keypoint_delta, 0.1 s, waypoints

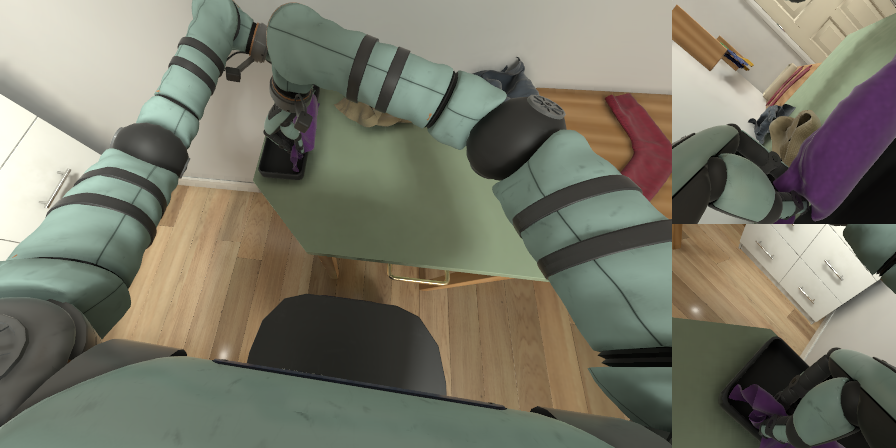R -99 388 303, 29 96 -6, -94 29 16, 0, tips 13 30 105, 17 42 105, 3 42 107. L -73 389 466, 34 94 -4, -93 34 9, 0, tips 13 -30 105, 21 -41 105, 3 -40 105. Base. Camera 1202, -4 94 33, 100 4 0

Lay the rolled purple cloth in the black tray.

R491501512500501502500501502t501517494i499490496m501494497 L492501513500500501500500501t501483494i496509496m501505497 B500500500
